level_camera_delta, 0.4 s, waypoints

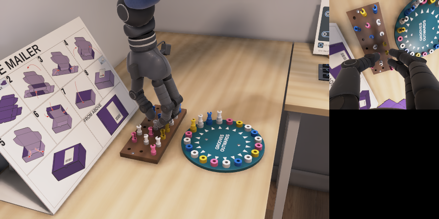R -41 461 713, 10 99 0, 77 -8 -64, 21, tips 0 -22 177, 15 21 178, -15 21 178. Base. Camera 538, -3 53 85, 100 5 0

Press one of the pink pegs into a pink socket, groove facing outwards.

R443502486500564503499t500501499i500500500m500499500 B500500500
